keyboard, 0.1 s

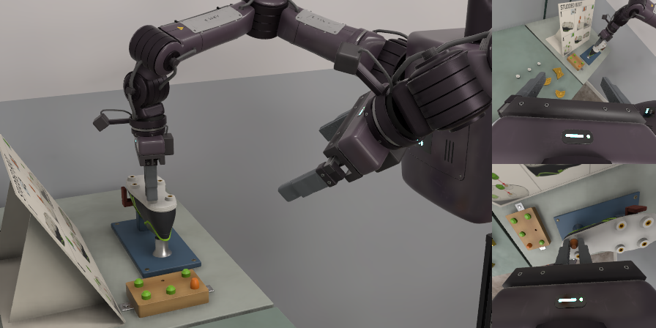R -186 505 1283, -1 100 0, -23 0 97, 16. L 78 279 815, -60 55 59, 47 -36 81, 110. Base. Camera 656, 0 33 94, 100 1 0

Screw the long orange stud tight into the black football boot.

R> e11 x15
